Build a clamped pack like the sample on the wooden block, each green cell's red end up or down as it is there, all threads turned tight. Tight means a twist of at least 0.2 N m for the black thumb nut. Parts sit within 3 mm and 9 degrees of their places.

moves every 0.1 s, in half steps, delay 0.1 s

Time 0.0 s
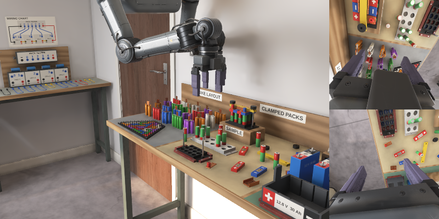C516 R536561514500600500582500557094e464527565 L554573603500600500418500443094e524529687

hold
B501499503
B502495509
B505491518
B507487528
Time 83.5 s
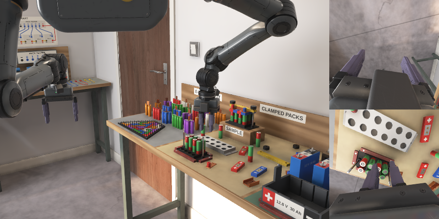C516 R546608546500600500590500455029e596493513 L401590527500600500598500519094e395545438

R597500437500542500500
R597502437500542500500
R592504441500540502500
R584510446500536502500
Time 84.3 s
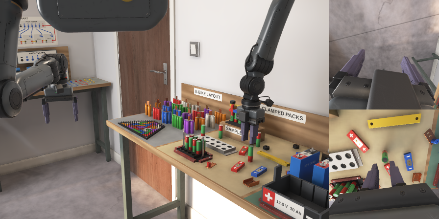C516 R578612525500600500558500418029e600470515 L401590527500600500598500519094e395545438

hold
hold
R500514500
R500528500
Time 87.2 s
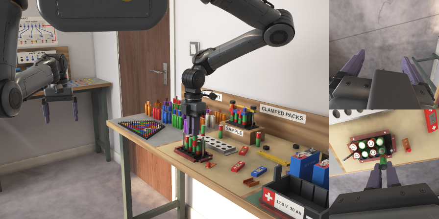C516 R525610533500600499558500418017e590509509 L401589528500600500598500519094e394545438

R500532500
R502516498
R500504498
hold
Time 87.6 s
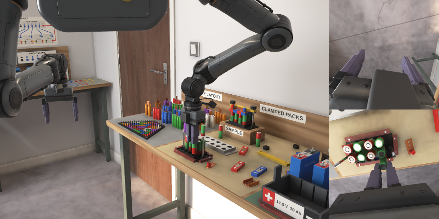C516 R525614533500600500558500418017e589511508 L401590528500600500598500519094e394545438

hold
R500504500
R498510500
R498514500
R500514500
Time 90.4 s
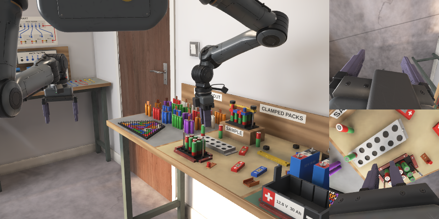C516 R545606566511599502517500401029e586511519 L401590528500600500598500519094e394545438

R561514600501540488500
R554518586501534490500
R544520569501526492500
R528516543499516494500
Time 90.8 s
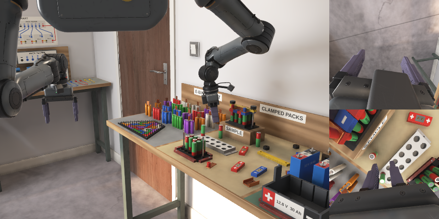C516 R557610586518598498488500401029e577516529 L401589528500600500598500519094e394545438

R512508517500506496500
hold
R500502498500500498500
hold
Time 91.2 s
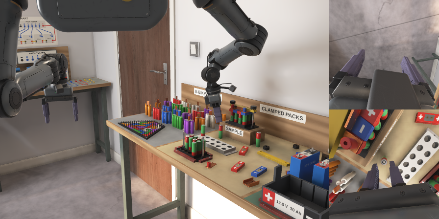C516 R560611590520598496483500401029e575517531 L401590527500600500598500519094e394545438

hold
hold
R500514500
R500528500
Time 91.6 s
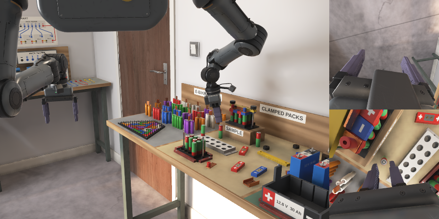C516 R560612590521598496483500401029e575517531 L401590528500600500598500519094e395545438

R500534500
R500532500500500500480
R500520500
hold
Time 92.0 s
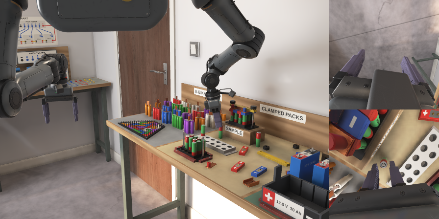C516 R560619590521598496483499401029e573520532 L401590528500600500598500519094e395545438

hold
hold
hold
R500496500
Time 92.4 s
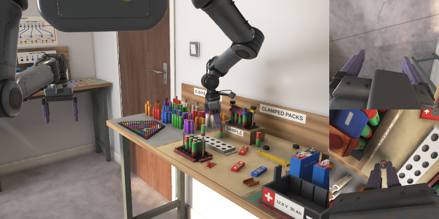C516 R560619590521598496483500401017e573520532 L401590528500600500598500519094e394545438

R500480500
R498460498
R489440485e524474496
R475428467e536456500
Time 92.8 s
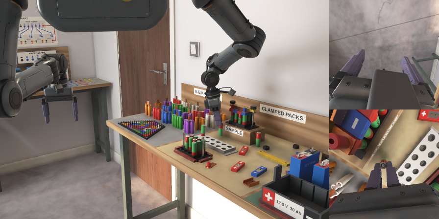C516 R559613590521598496483500401017e576516531 L401589528500600500598500519094e395545438

R455426445500500500500e542442504
R439432424e539434510
R431442409e528434519
R427452402e515438530
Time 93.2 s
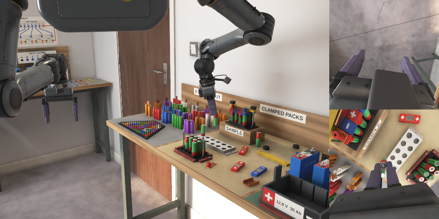C516 R548597576521598498483501401017e584502533 L401590528500600500598500519094e395545438

R425460400e500446542
R423468400e487458553
R426492398e466482559
R429522403e448508561
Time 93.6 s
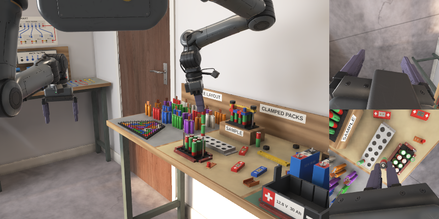C516 R532589554521598497483501401017e581494544 L401590528500600500598500519094e394545438

R445558426e443524553
R464584454e450534535
R482584478e467536513
R493572491
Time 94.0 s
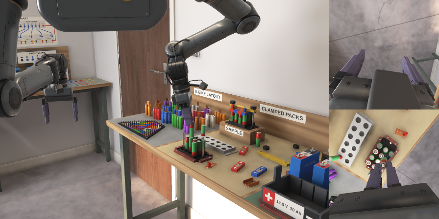C516 R521603540521598496483500401017e570501552 L401590528500600500598500519094e394545438

R498550498
R500530498
R500514500
R500504500
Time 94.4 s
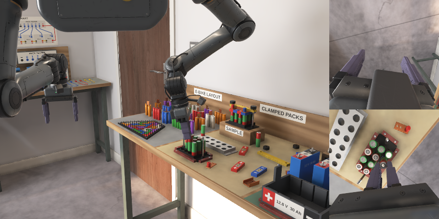C516 R521613539521598496483500402017e569505551 L401589528500600500598500519094e394545438

hold
hold
R500504502
R500510500
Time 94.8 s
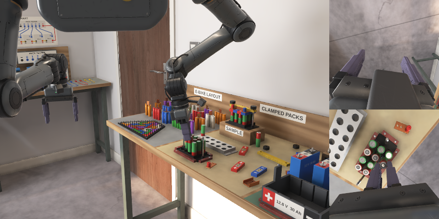C516 R521614540521598497483500401017e569505550 L401590528500600500598500519094e394545438

R500514500
R500516500
R500514500
R500514500
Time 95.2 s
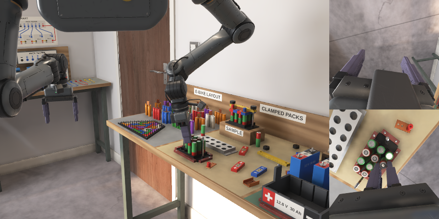C516 R521617540521598497483500401017e568507550 L401590528500600500598500519094e395545438

hold
hold
R500502500500500500510
R500502500500500500507
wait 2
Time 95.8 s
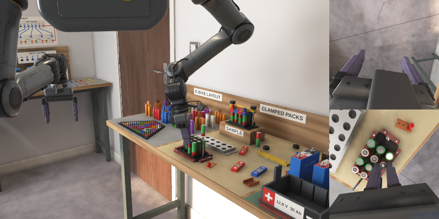C516 R521618540521598497483500401021e567507550 L401590528500600500598500519094e394545438

hold
hold
R500496500
R500482500
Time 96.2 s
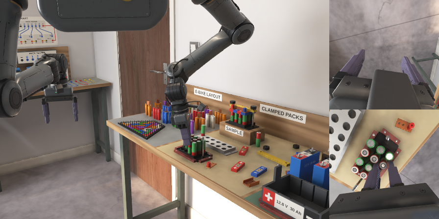C516 R521618540521598497483500401024e568507550 L401590528500600500598500519094e394545438

R502468504500500502505
R511464529500500504500
R523470556501500506500
R532482584501500510500
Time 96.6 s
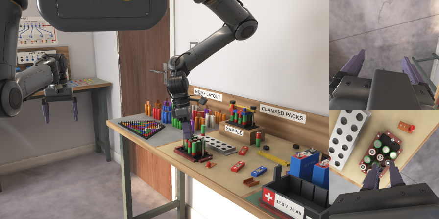C516 R523611546518598497483500401029e573501549 L401589528500600500598500519094e395545438

R536492600501500512500e533456491
R540496608503500512500e527462493
R540498608503500514500e519472494
R540500600503500514500
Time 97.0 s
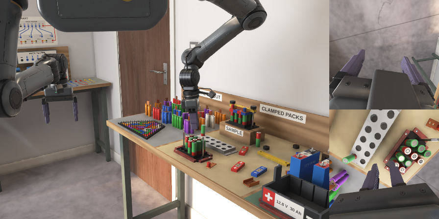C516 R532610569508600498483499401029e579493547 L401590528500600500598500519094e395545438

R537502594503500512500
R529506577503500508500
R520506560503500506500
R511504533502500504500
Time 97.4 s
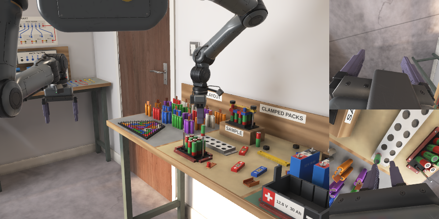C516 R538611587501600500483500401029e578492548 L401589528500600500598500519094e394545438

hold
hold
hold
R500516500
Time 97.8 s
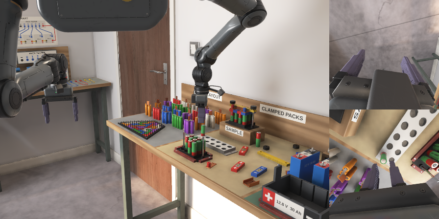C516 R539611588500600500483500401029e578492548 L401590528500600500598500519094e394545438

R500530500
R498536498
R500532500500500500480
R500520500
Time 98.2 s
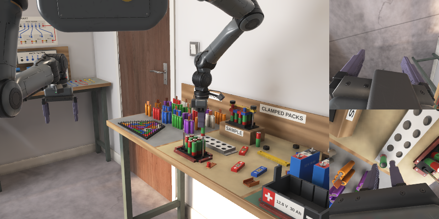C516 R539618588500600500483500401029e575496550 L401590528500600500598500519094e394545438

hold
hold
hold
hold
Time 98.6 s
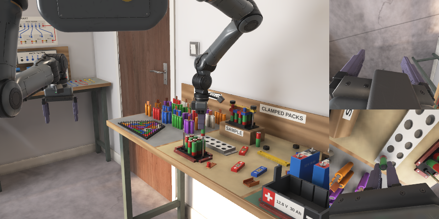C516 R539619588500600500483500401017e575497550 L401590528500600500598500519094e395545438

R500496500
R500480500
R500460500
R495442491e521466494
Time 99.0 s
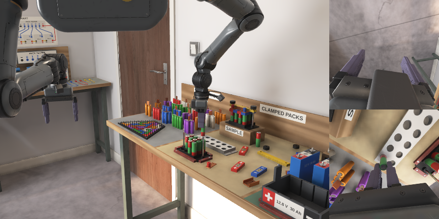C516 R539614588500600500483500401017e577494549 L401589528500600500598500519094e395545438

R490432479
R480426458
R468426437
R459434422
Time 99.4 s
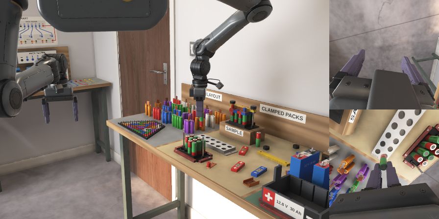C516 R534598579500600501483501401017e584486544 L401590528500600500598500519094e395545438

R456446411
R455464407
R453482405
R453512407e489518509
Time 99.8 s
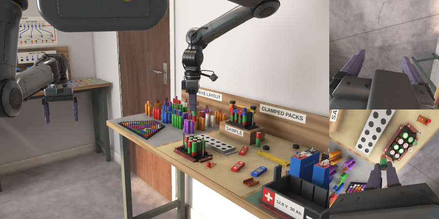C516 R524590559500600500483500401017e587485540 L401590528500600500598500519094e395545438

R456542415
R471566443
R487580469
R495576487
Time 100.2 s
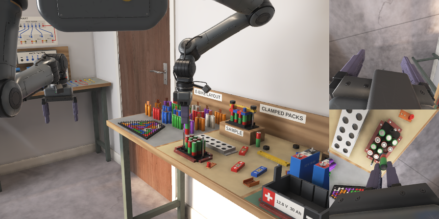C516 R518603545500600500483500401017e582494543 L401590527500600500598500519094e394545438

R497562494
R498544498
R500530500
R502514502
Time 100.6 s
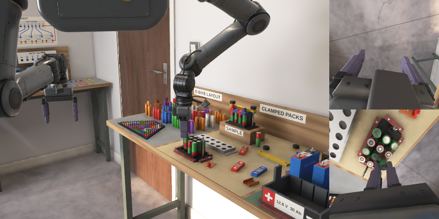C516 R517614544500600500483500401017e579499543 L401589528500600500598500519094e394545438

R502504500
hold
hold
R500504500
R500508500
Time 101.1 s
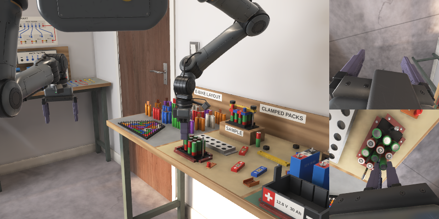C516 R517615544500600500483500401017e579500543 L401590528500600500598500519094e394545438

R500512498
R500514500
R500516500
R500514498
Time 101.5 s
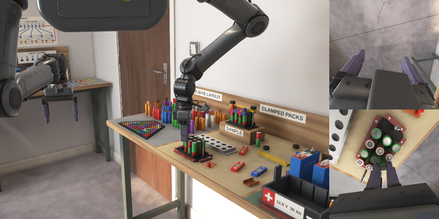C516 R517617544500600500483500401017e578501543 L401590528500600500598500519094e394545438

R500508498
Re495498508
hold
hold
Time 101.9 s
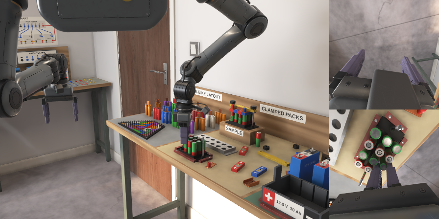C516 R517619544500600500483500401017e577501544 L401590528500600500598500519094e394545438

R500500500500500500510
R500500500500500500507
hold
hold
hold
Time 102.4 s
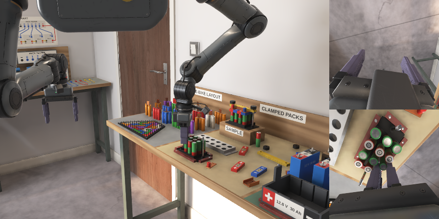C516 R517619544500600500483500401026e577501544 L401590528500600500598500519094e395545438

hold
R500498500
R500482500
R504464500500500500505
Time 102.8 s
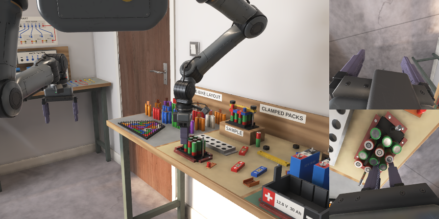C516 R517618544500600500483500401024e578501544 L401590528500600500598500519094e395545438

R525454507500490500500
R551450511500476500500
R585458518500460500500
R610474523498448500500
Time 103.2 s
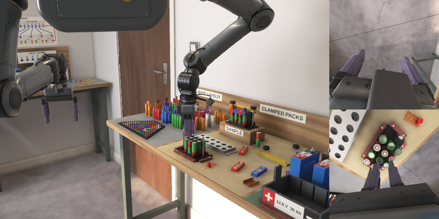C516 R525608546500600500496500400029e587490537 L401589528500600500598500519094e395545438

R622488524498442500500
R624496526500440500500
R622498526502440500500
R624500526500440500500
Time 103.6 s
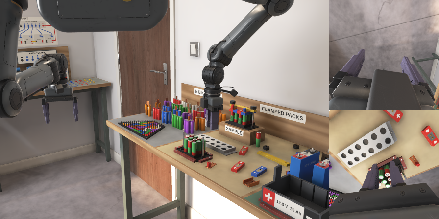C516 R553606552500600500539500408029e596479524 L401590528500600500598500519094e395545438

R624502526500442500500
R622504526502442500500
R616510523500444500500
R604518522500448500500
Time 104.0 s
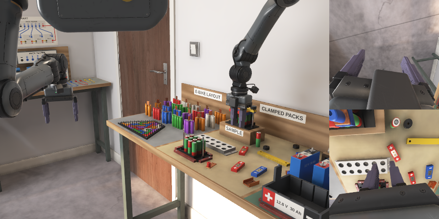C516 R580606557500600500575500434029e599475519 L401590527500600500598500519094e395545438

R583526518500458498500
R559530510500470498500
R529520507
R510506503502496500500
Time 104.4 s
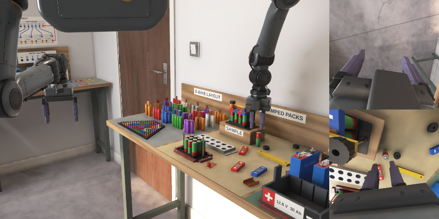C516 R597612561500600499590500457029e597478521 L401590528500600500598500519094e394545438

hold
hold
hold
hold
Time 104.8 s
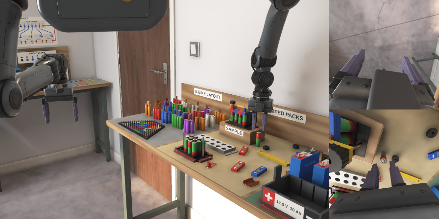C516 R597612561500600500591500458029e597478521 L401590528500600500598500519094e395545438

R500514500
R500530500e490514523
R498536500
R500530502500500500480
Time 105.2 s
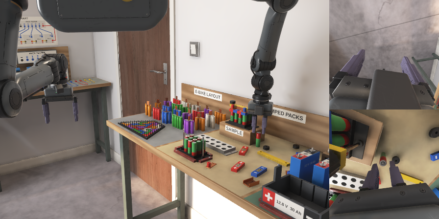C516 R597617561500600501591500458029e596481525 L401590528500600500598500519094e394545438

R502520496
hold
hold
hold
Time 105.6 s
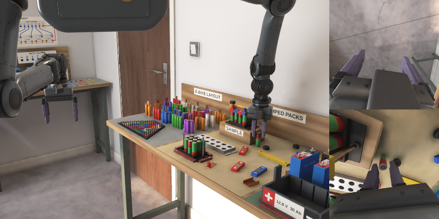C516 R597620561500600500591500458021e595483526 L401589528500600500598500519094e394545438

hold
R498496500
R500480500
R500460500
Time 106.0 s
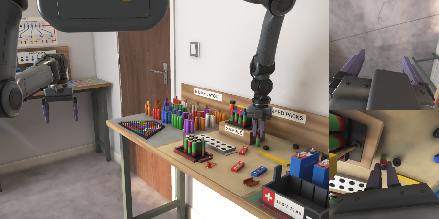C516 R597618561500600500591500458017e595482525 L400589528500600500598500519094e395545438

R492438499500504500500
R478420498500510500500
R462406496500518500500
R442404492498526500500
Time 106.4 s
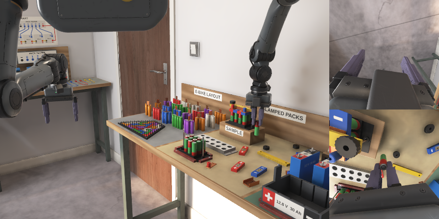C516 R592601560500600501587500451017e600472515 L401590528500600500598500519094e395545438

R415428488498538500500
R389460485500550502500
R377482484500556502500
R375490482498556500500
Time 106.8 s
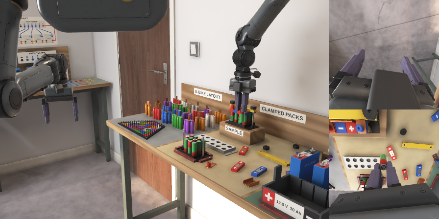C516 R570590557500600500565500424017e601470512 L401590527500600500598500519094e395545438

R375494482498556500500
R375498482500556500500
R375500484500556500500e470536577
R375504484500558502500e457540588
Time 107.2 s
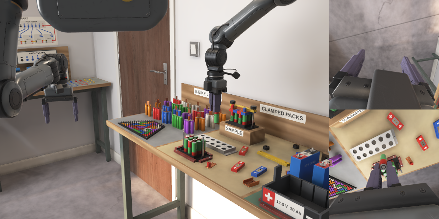C516 R542589553501600500527500404017e596477526 L401590527500600500598500519094e394545438

R379516484500556502500
R387534483500552500500
R413560487500540500500
R442580492500528500500
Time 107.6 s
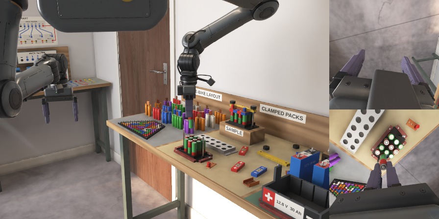C516 R518597550500600500490500400017e582490545 L400589528500600500598500519094e394545438

R472580495500516500500
R490570499500506502500
R498550500
R502530500
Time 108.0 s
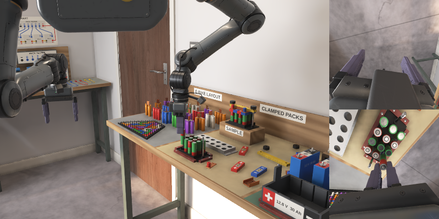C516 R514612549500600500483500401017e576499547 L401590528500600500598500519094e394545438

R502514500
hold
hold
hold
R500504500e493498507
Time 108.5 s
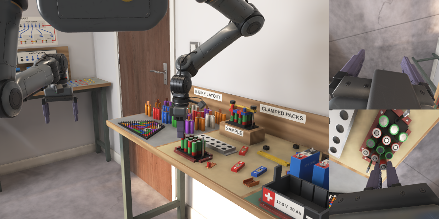C516 R514614549500600500483500401017e576500547 L401590528500600500598500519094e395545438

R500510498e489502507
R498514498
R500516498
R500514500
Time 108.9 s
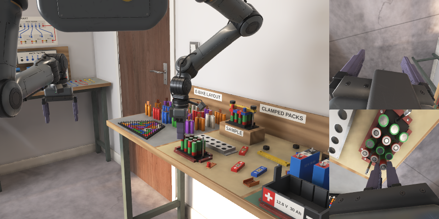C516 R514617549500600500483500401017e574501548 L401589528500600500598500519094e395545438

R500514500
hold
hold
R500502498500500500510
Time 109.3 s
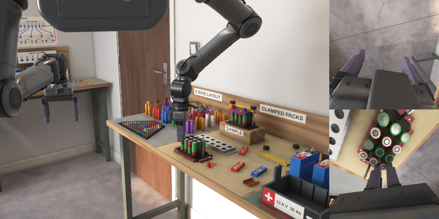C516 R514619549500600500483500401017e574502548 L401590528500600500598500519094e394545438

R500502498500500498507
hold
hold
R502496500
